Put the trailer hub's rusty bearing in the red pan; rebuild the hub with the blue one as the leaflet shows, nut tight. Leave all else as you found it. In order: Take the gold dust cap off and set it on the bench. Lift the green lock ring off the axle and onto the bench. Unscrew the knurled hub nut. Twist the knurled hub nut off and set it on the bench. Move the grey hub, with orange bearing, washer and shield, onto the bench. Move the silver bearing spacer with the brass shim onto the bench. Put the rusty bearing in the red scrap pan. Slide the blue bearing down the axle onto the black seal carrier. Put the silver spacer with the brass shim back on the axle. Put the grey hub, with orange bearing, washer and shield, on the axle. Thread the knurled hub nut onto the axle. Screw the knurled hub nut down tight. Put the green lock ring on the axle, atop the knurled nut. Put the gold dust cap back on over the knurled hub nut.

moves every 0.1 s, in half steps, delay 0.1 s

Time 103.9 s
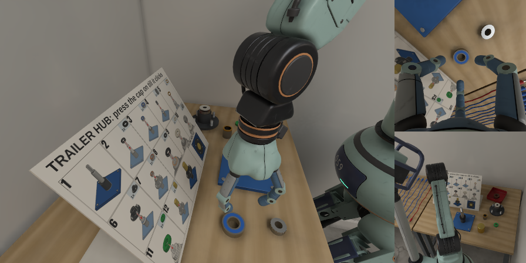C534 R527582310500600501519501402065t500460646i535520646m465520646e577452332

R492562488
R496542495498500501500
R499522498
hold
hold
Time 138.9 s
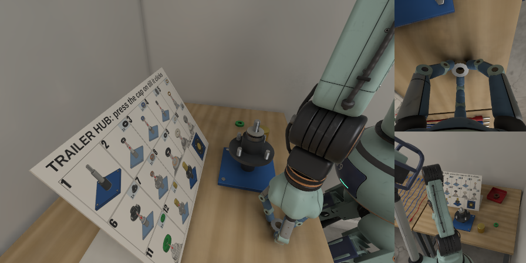C534 R551599308500600500559500419028t500479646i518511646m480512646e576454326

R500494500m507496497
R500488500
R500482500500498500500
R500474500500496500500
R500458506500492500500
R499442511500488500500t500508497i492495496m509494496
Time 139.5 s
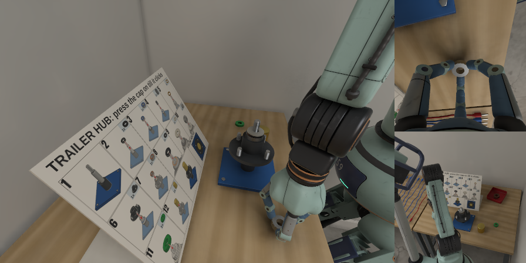C534 R551595308500600500560501420028t500479646i519511646m480512646e578452328

R499426523500484500500i491494496m510494496
R495418534500480500500t500509497
R493416549502478499500
R491420559502478499500
R489424566502478499500t500509496i490494496
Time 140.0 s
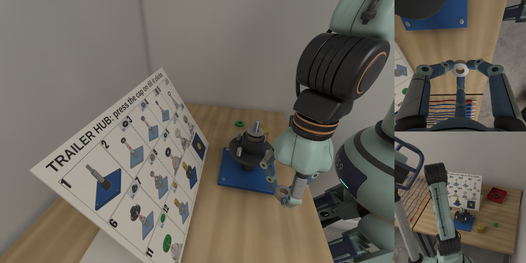C534 R550573317499600500573501432027t500479647i518511646m481512646e597438340

R487430570500480500500
R488434574502480499500
R488440580502478499500
R486446581502478499500
R486454581503480500500
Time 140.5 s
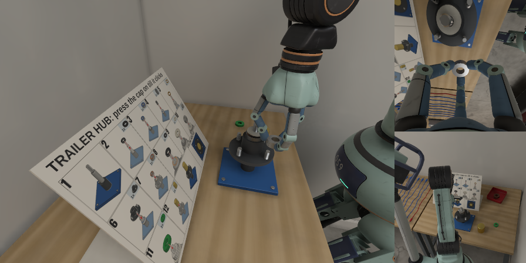C534 R546555337500600499586500448027t500480646i518512646m481513646e610433349

R488470572503482500500
R491486559502486499500
R492504539502490499500
R496516522503494500500
R498514510503496500500
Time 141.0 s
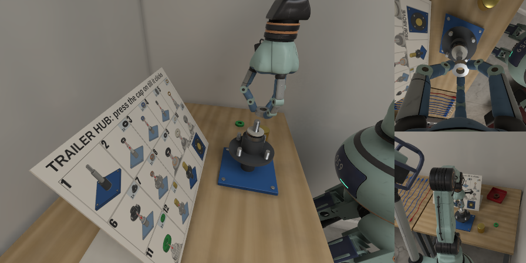C534 R544550352500600499592500460027t500480646i518512646m481513646e612432351

hold
hold
hold
R498508501
R496516501
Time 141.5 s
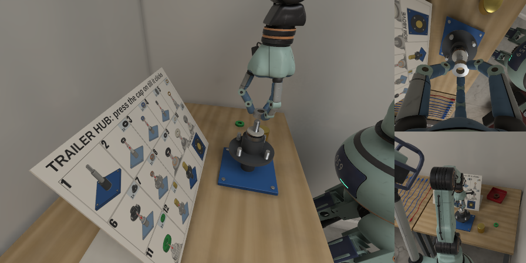C534 R543552353500600500592500462027t500480646i518512646m481513646e610433351

R497522500
R500522500
R501522502
R500522500
R500520500
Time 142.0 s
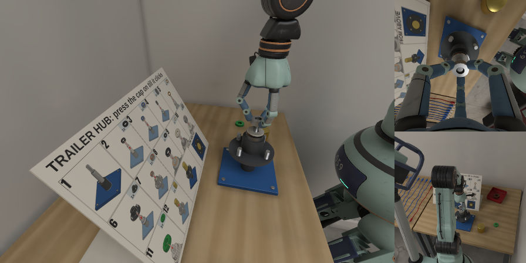C534 R543558354500600500592500461027t500480646i518512646m481513646e606434351

R500516500
R500510500i490495495m511494495
hold
hold
hold
R502498499498546501500
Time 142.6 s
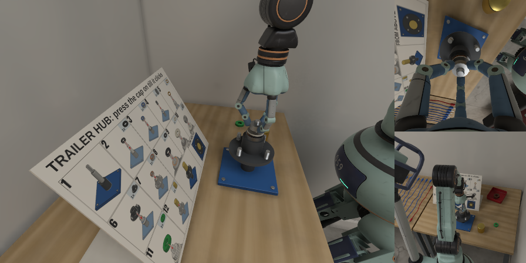C534 R543561353500600500592500461027t500480646i518512646m481513646e603435351

R502498499498590501500
R500500500500606500500
R500500500500608500500
R500498500498608501500m509493496
R500498500498610501500
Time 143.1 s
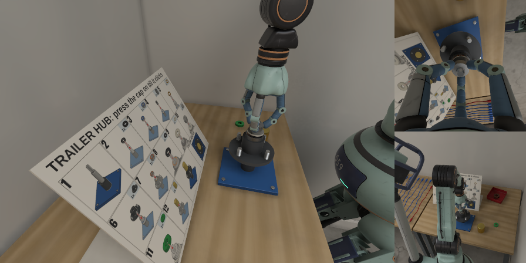C534 R543561353500600500533501406027t500480646i519511646m481513646e604435351

R500498500500608500500
R499500498499608498500
R499500498498608501500
R500498500498608501500
R500498500498608501500
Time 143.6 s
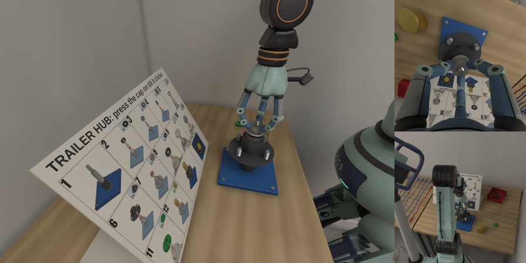C534 R543561353500600500445500416027t500480646i519511646m481513646e603435351

R498500501500608500500i489496496m509492495
R498498501500608500500
R498498501498608501500
R498500501498608501500
R498500501498608501500
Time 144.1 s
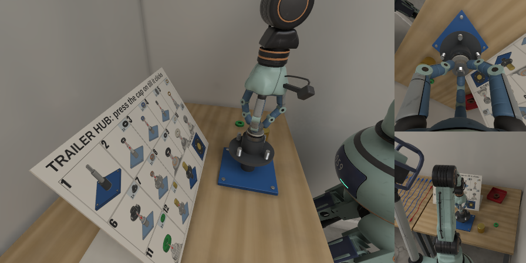C534 R543561353500600500401500512027t500479646i519511646m481513646e603435351

R498498501498608501500
R500498503500608500500
R500500503500608500500
R501500502498608501500
R501498502498608501500
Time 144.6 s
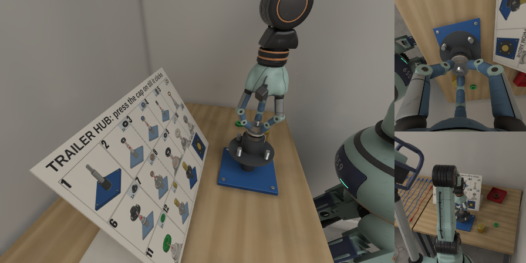C534 R543561353500600500449500586027t500479646i518511646m481512646e603435351

R501500502500608500500
R501500502500608500500
R501498502500608500500
R501500502500608500500
R501500502500610500500
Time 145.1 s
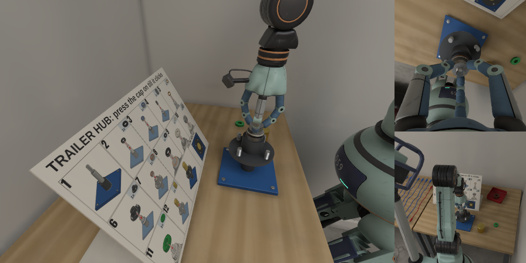C534 R543561353500600500555500584027t500479646i518511646m481512646e603435351

R501498502498610501500
R500500500498602501500t500507497i492497497m507496497
R500500500500562500500t500502499i498499499m503498499
R500498500500522500500t500499500i501500500m499500500
Rt500497500i503501500m497501500
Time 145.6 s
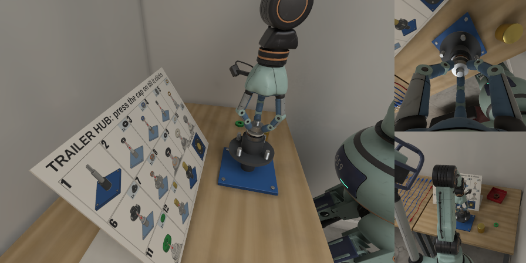C534 R543561353500600500598500520029t500478646i519512646m480513646e603435351

R500500500t500495500i504503500m496502500
Rt500493500i505503500m495502500
Rt500495500i504502500m497501500
Rt500498500
R500500500502492499500i501500500
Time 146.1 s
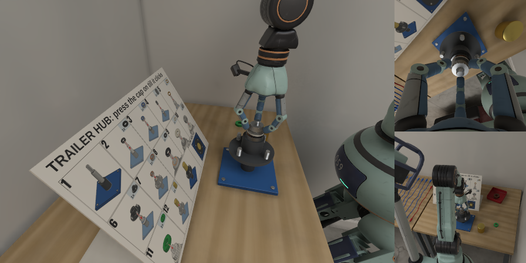C534 R543561353499600500598501519041t500471647i524515646m475515646e603435351

R500500500502454499500
R500500500500412500500
R500500500500392500500
R500500500500390500500
R500500500502390499500
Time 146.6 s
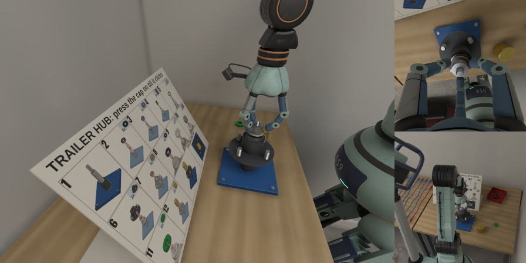C534 R543561353500600500566500575042t500471647i525515646m475515646e603435351

R500500500502390499500
R500500500500390500500
R500500500500390500500
R500500500500388500500
R500500500500390500500
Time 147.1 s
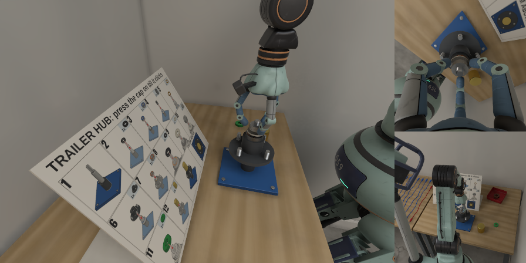C534 R543561353500600500479500598042t500471647i525515646m475515646e603435351

R500500500502390499500
R500500500502390499500
R500500500500388500500
R500500500500390500500
R500500500502390499500
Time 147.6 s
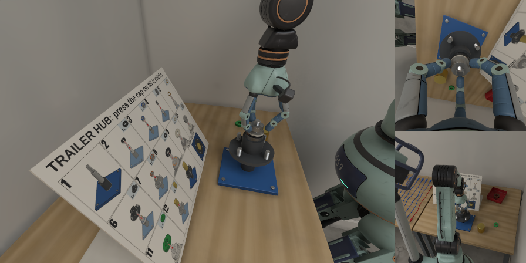C534 R543561353500600500405500531042t500471647i525515646m475515646e603435351

R500500500502390499500
R500500500500390500500
R500500500500390500500
R500500500502390499500
R500500500502388499500
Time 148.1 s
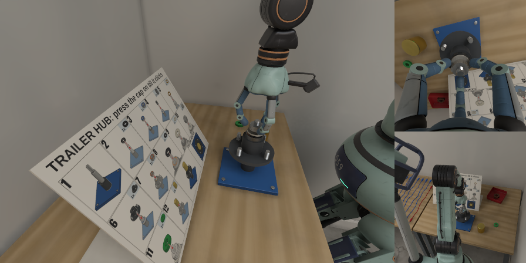C534 R543561353500600500432500427042t500471647i525515646m475515646e603435351

R500500500500390500500
R500500500500390500500
R500500500500390500500
R500500500501390502500
R500500500501390502500
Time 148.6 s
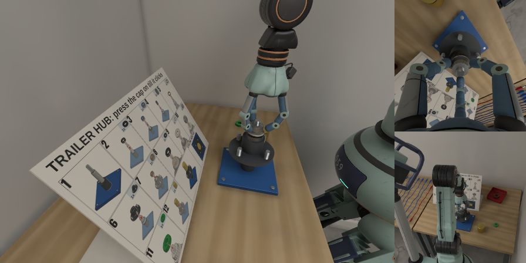C534 R543561353500600500529500404042t500471647i525515646m475515646e603435351

R502500499502390499500
R500500500502390499500
R500500500500398500500
R500500500500434500500
hold
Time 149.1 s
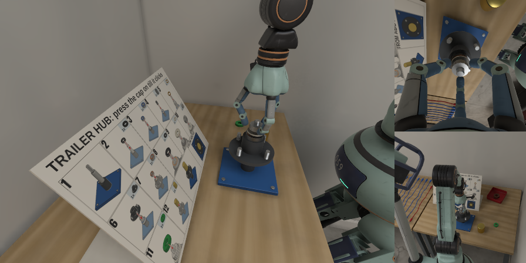C534 R543561353500600500593500464042t500471647i525515646m475515646e603435351

hold
Rt500505500i496497500m504498500
hold
Rt500505500m504498500
Rt500505500i496498500m504498500
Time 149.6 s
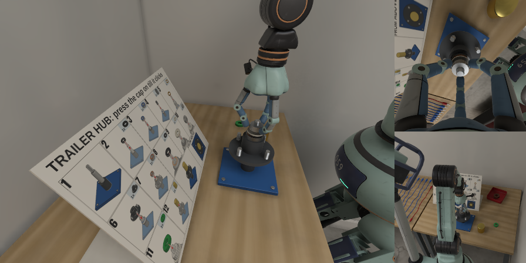C534 R543561353500600500597500474034t500475647i521512646m478513646e603435351

Rt500505500i496498500m504498500
Rt500500499i496498500m504497500
Rt500502499i498499499m501499499
Rt500506497i494497497m505497497
R500500500t500509497i492496496m507496496
Rm507496497
Rt500507498i493496497
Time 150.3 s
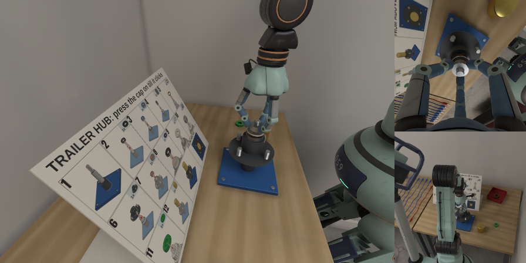C534 R543561353500600500597500474028t500478646i519511646m481511646e603435351

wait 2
R502500499500546500500
R502500499500592500500
R500500500500608500500
R500500500498610501500t500508497i491496496m508494497
R500500500498610501500t500509496i489495495m509494496
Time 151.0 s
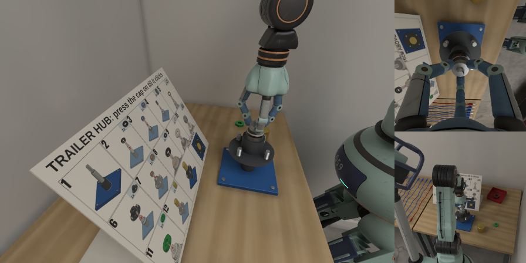C534 R543561353500600500562500421028t500478647i519511646m482512646e603435351

R500500500500612500500m509493495
R500500500500612500500t500509496
R500500500498610501500
R500498500498610501500
R500498500499610498500
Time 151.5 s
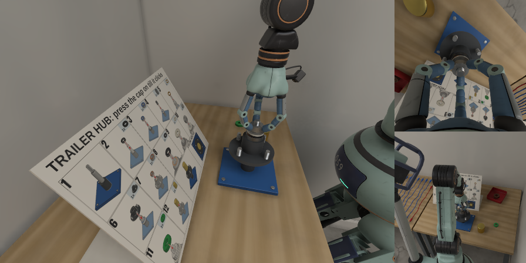C534 R543561353499600500464500407027t500479646i519511646m482512646e603435351

R500500500499612498500
R500500500498612501500
R500498500498612501500
R500498500500610500500
R500500500500610500500
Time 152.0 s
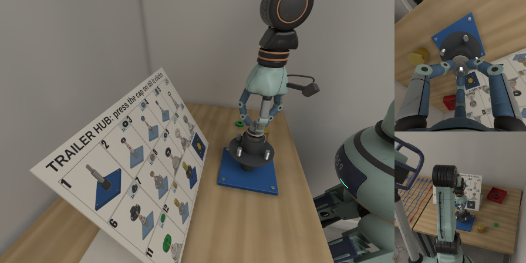C534 R543561353500600500401500485027t500479646i519511646m482512646e603435351

R500500500498612501500
R500498500498610501500
R500498500500610500500
R500500500500610500500
R501500502500610500500
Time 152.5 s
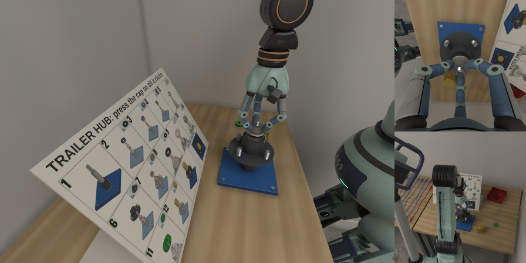C534 R543561353500600500429500571027t500479646i519511646m482512646e603435351

R501498502498610501500
R501500502498612501500
R501500502500612500500
R500498500500610500500
R500498500500610500500
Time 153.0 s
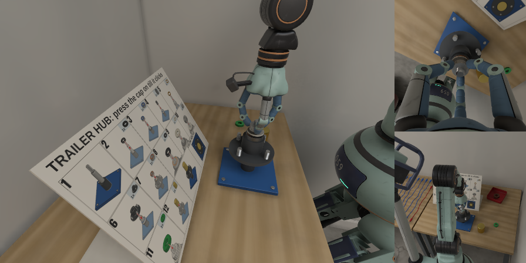C534 R543562353500600500526500597027t500478646i519510646m482511646e603435351

R501500502500610500500
R501500502500610500500
R500498500500604500500t500507497i491497496m506494497
R500498500500566500500t500502499i497499499m502498499
Rt500499500i501500500m499501500
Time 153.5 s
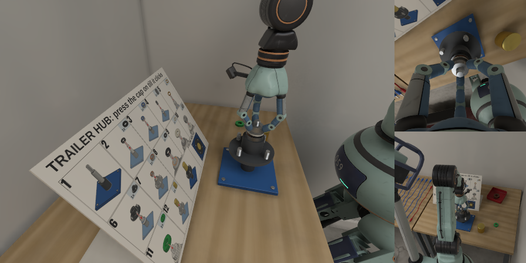C534 R543562353500600500597500523028t500478646i519511646m481511646e603435351

Rt500497500i503501500m498502500
R500500500500500500500t500495500i504503500m496502500
Rm497502500
Rt500497500i503502500
Rm498501500
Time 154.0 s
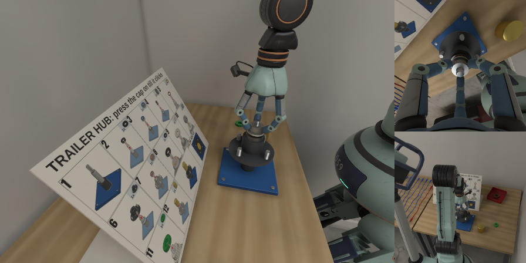C534 R543562353500600500598500519038t500473647i523513646m477514646e603435351

R502500499500492500500t500499500
R500500500500454500500
R500500500500412500500i500501500
R500500500500392500500
R500500500500390500500
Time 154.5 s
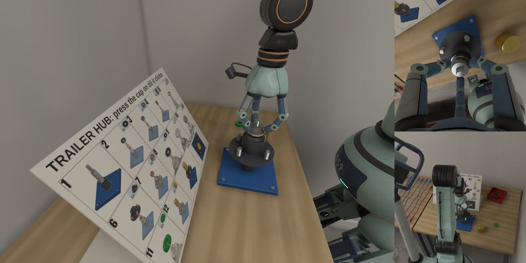C534 R543562353500600500580500560041t500472647i524514646m476514646e603435351

R500500500500390500500
R500500500502390499500
R500500500503390500500
R500500500500390500500
R500500500500390500500
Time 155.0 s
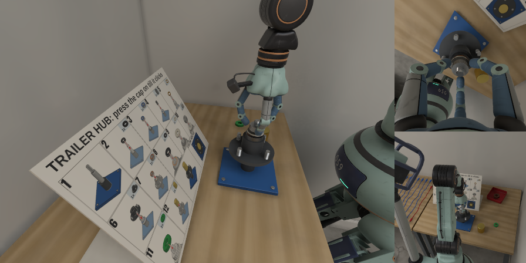C534 R543562353500600501489499599041t500472647i524515646m476514646e603435351

R500500500500390500500
R500500500500390500500
R500500500502390499500
R500500500502388499500
R500500500500390500500
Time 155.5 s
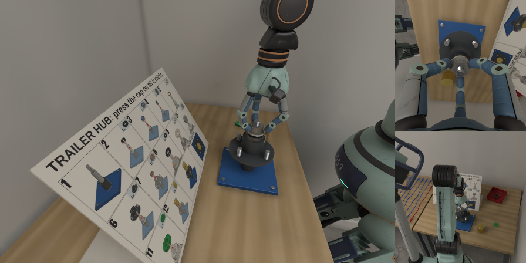C534 R543562353500600500409500541041t500472647i524515646m476514646e603435351

R500500500500390500500
R500500500502390499500
R500500500502390499500
R500500500500388500500
R500500500500388500500
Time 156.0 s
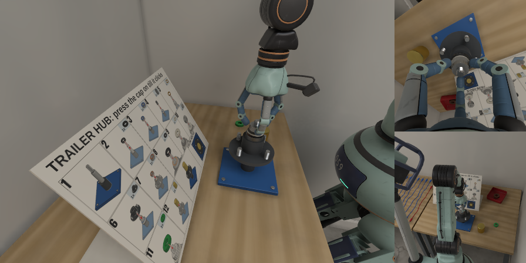C534 R543562353500600500413500451041t500472647i524515646m476514646e603435351

R500500500502390499500
R500500500502390499500
R500500500500388500500
R500500500500390500500
R500500500501392502500
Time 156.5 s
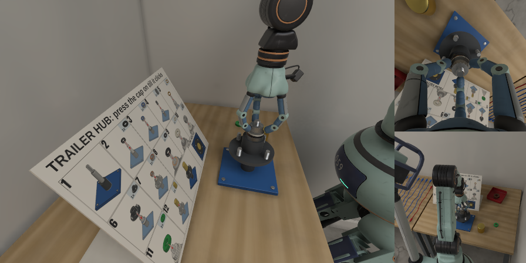C534 R543562353500600500509500400041t500472647i524515646m476514646e603435351

R500500500501390502500
R500500500502390499500
R500500500502390499500
R500500500500396500500
R500500500500434500500
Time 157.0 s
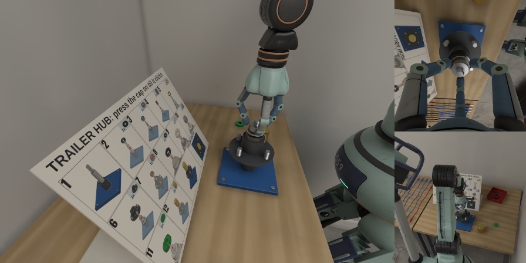C534 R543562353500600500590500457041t500472647i524515646m476514646e603435351

hold
hold
R500500500500500500500t500505500i497498500m503498500
hold
Rt500505500i497498500
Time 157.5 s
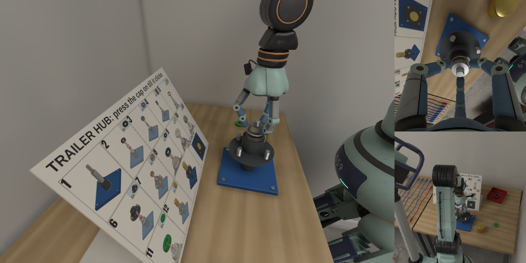C534 R543562353500600500597500475037t500474647i523514646m477514646e603435351

Rt500505500i497498500m503498500
Rt500502500i497498500m503498500
Rt500499500i497498501
Ri496498500m499500500
Rt500503499i499499499m501499499
Rt500507498i495497497m506497498
Rt500507498i495497497
Rt500507498i493496497m507496498
Rm507496497
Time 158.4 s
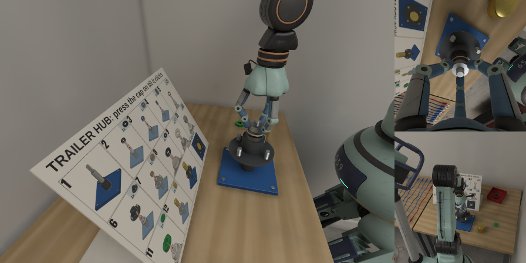C534 R543562353500600500597500474028t500478647i519511646m481511646e603435351

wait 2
R500500500500546500500
R501500502500592500500
R501500502500608500500t500507497i492496497m507496497
R500500500498610501500t500508496i491496496m508495496
R500500500498610501500i490495496m510494496
